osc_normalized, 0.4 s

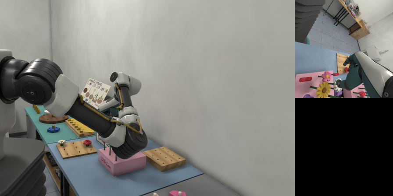R 453 -305 212, 23 0 -97, 5 100 1, 33, tips 15 13 125, 15 80 126, 6 43 74, -10 41 64, -22 40 57. Base. Camera -632 -452 587, 98 -3 -22, -2 -100 5

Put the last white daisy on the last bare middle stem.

[0.157, 0.554, -0.190, 0.040, 0.099, -0.301, 0.31, 0.000, 0.000, 0.000, 0.000, 0.000, 0.000, 0.000, 0.000, 0.000, 0.000, -0.007, 0.004, 0.003, -0.006, 0.010, 0.000, 0.000, 0.000]
